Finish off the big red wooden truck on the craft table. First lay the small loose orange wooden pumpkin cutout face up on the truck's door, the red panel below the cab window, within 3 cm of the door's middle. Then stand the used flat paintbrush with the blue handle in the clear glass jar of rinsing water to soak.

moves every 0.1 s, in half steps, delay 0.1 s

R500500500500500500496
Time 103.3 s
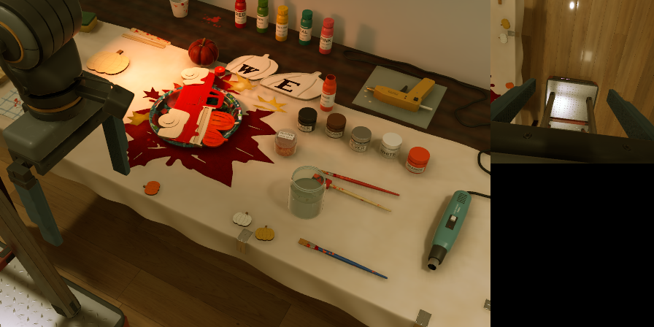C546 R449643369501600500452500412128e352572409

R499510510
R498524527500498500490
R499540547
R500554565500498500492
R499564575502496501500
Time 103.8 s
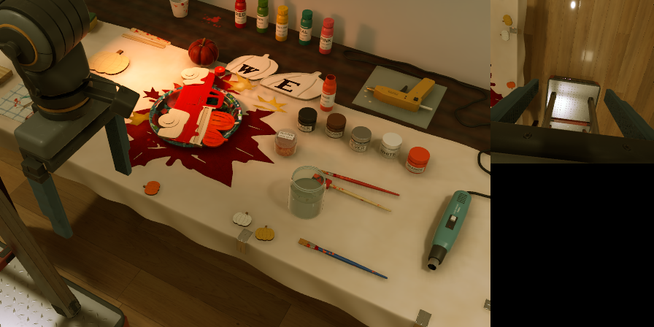C546 R449649376500600500453500412110e351572410

R499568578502494501493
R499570578
R498568580500496500493
R499568581500494500500
R501570579501494498493
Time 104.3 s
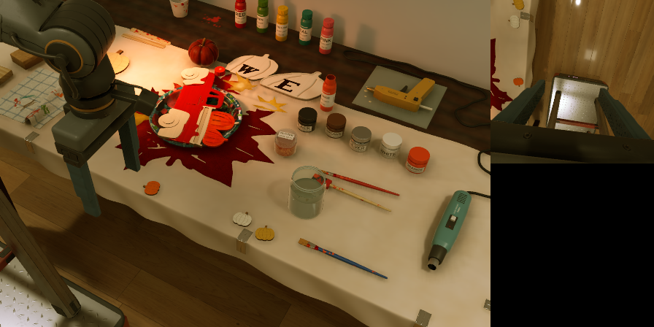C546 R449669399499600499457499410096e350572413

R499570578501494498500
R499568578503494500493
R499568581502494501500
R498570580500494500493
R498570580501494498500
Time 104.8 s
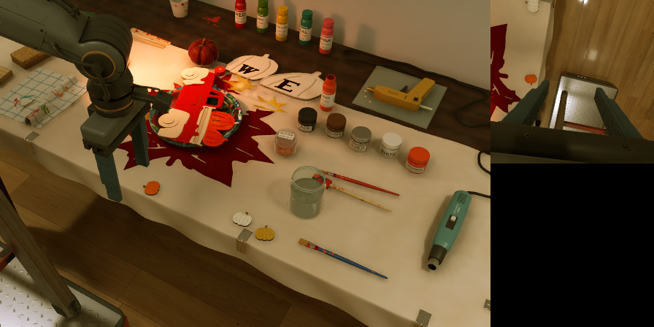C546 R449688420499600499462499407075e355572416

R499568578501494498493
R499570578503494500500
R501570579503494500493
R500568577501494498500
R500564574501496498497
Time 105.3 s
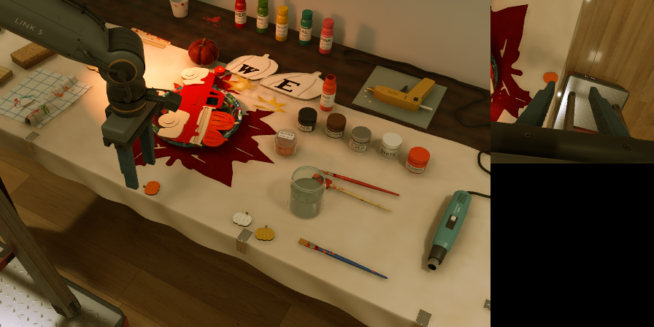C546 R449707441499600499467499405061e367575422

R499554562501496498500
R499540547
R499522528
R501508511
hold
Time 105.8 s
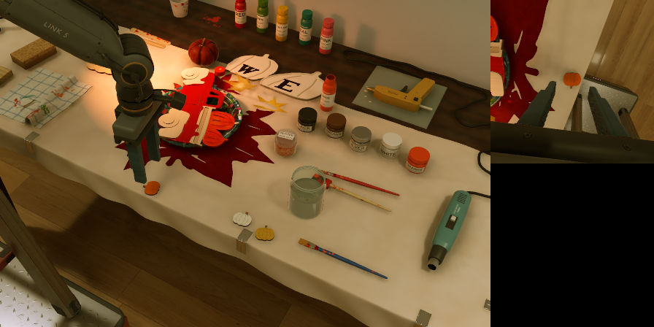C546 R449716452499600499469499405058e373578427

hold
R500504500
R501518498501498498500
R500534497
R500546497
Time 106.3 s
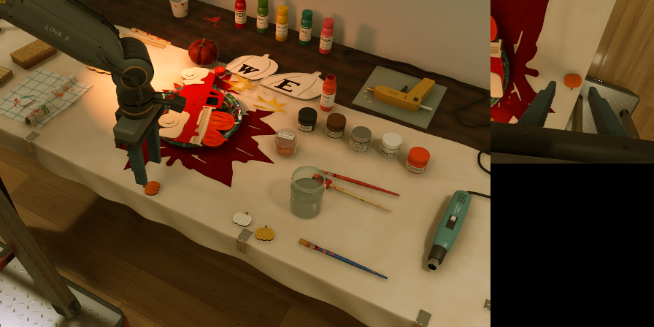C546 R449720451500600500470500405058e375579427

R501550498
R501544498500498500500
R501532498
R501522498
R500516500
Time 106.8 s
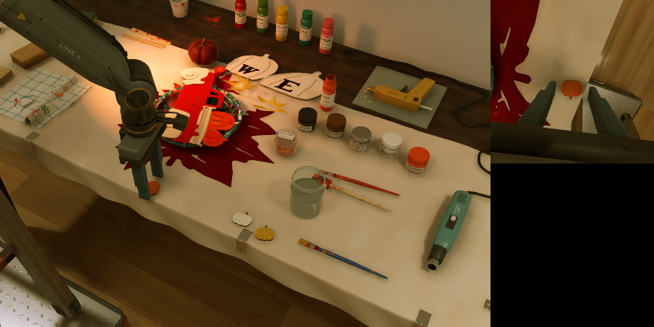C546 R450730451500600500471500404058e382582429

R500510500
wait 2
R500500500500500500488
R500500500500500500460
R500498500500500500460
R500498500500500500460
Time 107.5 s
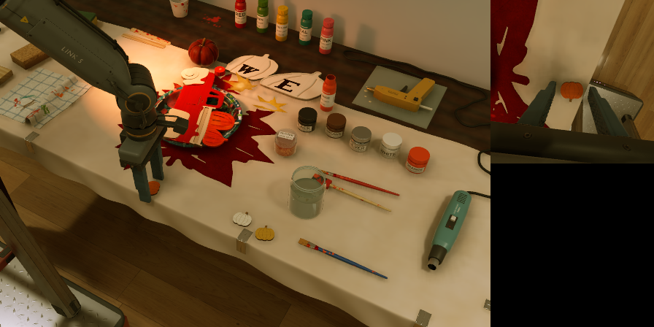C546 R450731451500600500471500404058e383582429

R500500500500500500460
R500496500500500500490
R500478500500498500490
R500456503500496500490
R503436518500492500500
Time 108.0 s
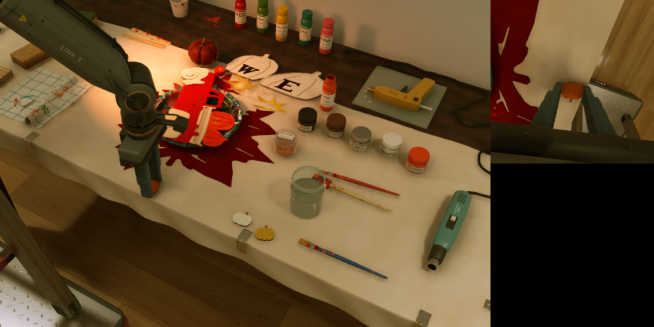C546 R450728451500600500472500404038e380580428

R507430538500488500500
R515452565499486502500
R518480589499486502500
R519500601500484500500
R518504602503484500500
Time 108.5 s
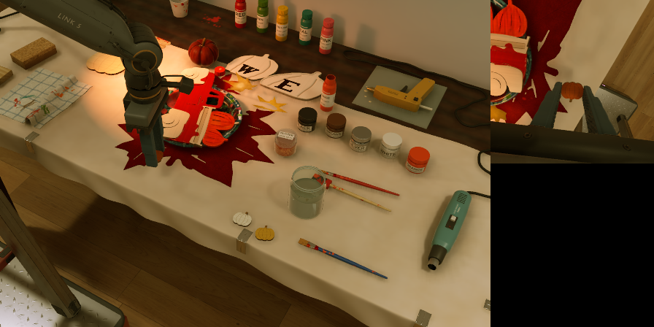C546 R453716467500600499483499401038e379581434

R521506602503486500500
R521506602501486498500
R520506603500486500500
R520506603502486501500
R519506601503484500500
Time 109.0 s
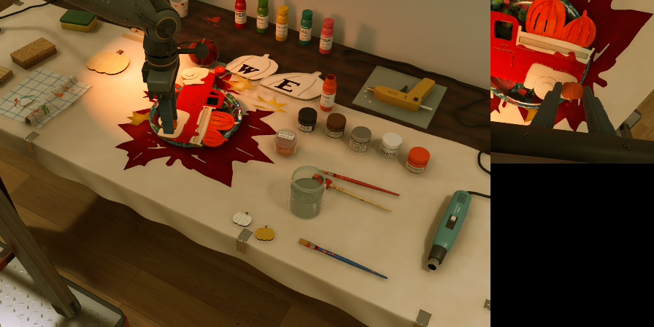C546 R458717494500600499496499400038e387589448

R519506601503484500500
R519506598501486498500
R518506589501488498500
R514504573503490500500
R510504550502492501500
